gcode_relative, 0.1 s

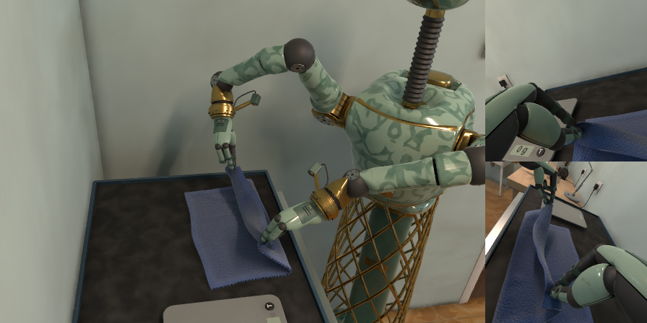R 328 -317 97, -8 26 -96, 95 31 1, 0, tips 15 33 104, 15 44 106, 5 38 53. L 496 -110 96, 20 -50 -84, -94 14 -31, 0, tips 14 -30 104, 15 -45 106, 5 -38 53. Camera 1099 211 708, -71 -46 -54, -57 82 5

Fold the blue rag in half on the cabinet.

T1 G91 G1 X9.1 Y-8.5 Z-9.3 A-0.2 B0.2 C0.1 S0.0
T2 G91 G1 X7.7 Y-6.9 Z-7.9 A-1.3 B-0.4 C0.2 S0.1
